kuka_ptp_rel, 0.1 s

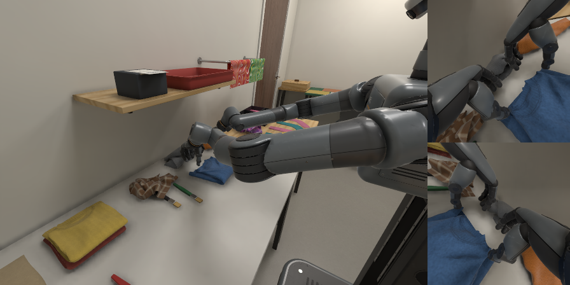R joints 56 35 -62 76 49 -47 35, 709 -62 846, -1 9 -100, 93 37 3, 52, tips 16 13 124, 27 81 124, 6 81 124, -16 81 121. L joints 65 38 -76 74 56 -39 42, 716 50 847, -1 -11 -99, -93 37 -3, 52, tips 17 -12 124, 27 -80 125, 6 -81 125, -16 -81 121. Torso joints 643. Base. Camera 232 672 1317, 47 -77 -43, -85 -53 2

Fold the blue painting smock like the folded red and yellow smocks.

R: PTP_REL {A1 0.17, A2 0.04, A3 0.09, A4 0.01, A5 0.19, A6 -0.17, A7 -0.10}
L: PTP_REL {A1 0.05, A2 0.07, A3 0.20, A4 0.10, A5 0.11, A6 -0.21, A7 -0.14}
